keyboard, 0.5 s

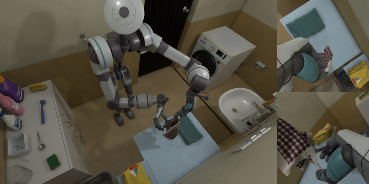R 293 1122 437, 50 27 -83, -85 -2 -52, 32, tips 22 32 153, 30 84 154, 6 84 154. L 317 838 409, -70 52 -49, -54 -83 -13, 0, tips 21 -52 154, 29 -66 156, 5 -62 155. Base. Camera 2055, 5 82 57, 100 -6 0

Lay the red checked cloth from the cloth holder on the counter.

R> d13 f2 s25
